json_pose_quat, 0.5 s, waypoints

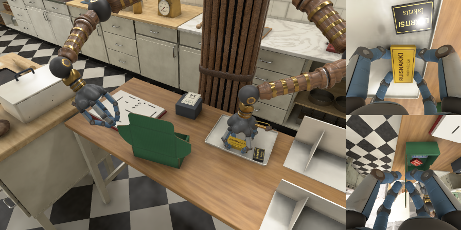R 776 -279 216, -3 61 -79, -74 52 43, 20, tips 0 -20 179, 20 0 179, 0 19 179, -20 0 179. L 509 218 23, 0 0 -100, 76 64 0, 76, tips 0 49 178, 47 -3 178, 3 -47 178, -46 3 178. Base. Camera 1333 276 863, -69 -33 -65, -41 91 -3
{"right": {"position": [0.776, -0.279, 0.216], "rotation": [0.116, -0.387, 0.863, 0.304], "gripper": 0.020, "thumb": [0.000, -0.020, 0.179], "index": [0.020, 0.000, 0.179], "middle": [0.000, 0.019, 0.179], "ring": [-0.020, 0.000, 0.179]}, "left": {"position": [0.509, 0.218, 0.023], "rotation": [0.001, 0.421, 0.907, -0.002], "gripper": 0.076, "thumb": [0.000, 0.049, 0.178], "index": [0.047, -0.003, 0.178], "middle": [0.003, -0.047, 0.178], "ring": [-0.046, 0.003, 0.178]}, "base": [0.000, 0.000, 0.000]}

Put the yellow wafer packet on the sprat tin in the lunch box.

{"right": {"position": [0.776, -0.279, 0.217], "rotation": [0.118, -0.389, 0.863, 0.300]}, "left": {"position": [0.509, 0.218, 0.063], "gripper": 0.061, "thumb": [0.000, 0.041, 0.176], "index": [0.036, 0.007, 0.174], "middle": [-0.006, -0.037, 0.175], "ring": [-0.037, -0.007, 0.175]}}
